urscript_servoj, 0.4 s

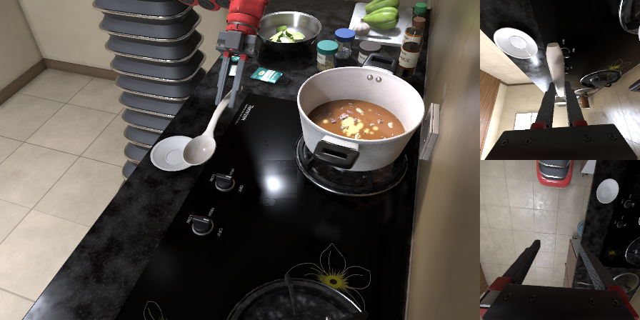R joints 6 37 -23 4 16 -40 45, 601 116 380, 0 0 -100, 0 100 0, 80. L joints 77 4 18 32 81 -32 -35, 390 487 165, 71 0 -70, -1 100 -1, 18. Torso joints 875. Camera 1010 768 665, -66 -27 -70, -34 94 -4
servoj([0.1043, 0.6383, -0.3940, 0.0706, 0.2780, -0.6949, 0.7927]) # right
rq_move(0) # right
servoj([1.3386, 0.0637, 0.3077, 0.5572, 1.4061, -0.5555, -0.6116]) # left
rq_move(199) # left
set_torso([0.875])

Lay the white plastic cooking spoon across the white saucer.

servoj([0.1050, 0.6381, -0.3947, 0.0712, 0.2780, -0.6953, 0.7937]) # right
servoj([1.2614, 0.0001, 0.3172, 0.5591, 1.3940, -0.5289, -0.8249]) # left
rq_move(255) # left
